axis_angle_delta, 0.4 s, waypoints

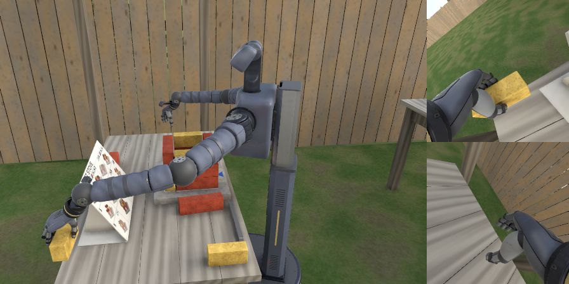R 643 -514 109, 0 0 -100, 78 -63 0, 72, tips 15 3 124, 21 90 125, 4 90 125, -12 91 122, -28 92 108. L 588 646 155, 4 -13 -99, -95 -31 0, 44, tips 15 -20 124, 20 -79 125, 4 -79 125, -13 -79 121, -28 -88 110. Base. Camera -120 1439 951, 21 -88 -43, -97 -23 0

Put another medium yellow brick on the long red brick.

right position: -0.1 -0.1 0.0; rotation: 0.84 -0.54 0.07 0.1; gripper: 7.2; thumb: 0.0 0.0 0.0; index: 0.0 0.0 0.0; middle: 0.0 0.0 0.0; ring: 0.0 -0.1 0.0; little: 0.0 0.0 0.0
left position: -0.5 -2.1 15.3; rotation: -0.44 -0.74 0.52 0.4; gripper: 2.9; thumb: 0.2 -2.9 -0.9; index: 0.0 1.7 -0.3; middle: 0.1 1.1 -0.2; ring: 0.0 0.4 -0.1; little: 0.0 0.0 0.0
base: 0.0 0.0 0.0
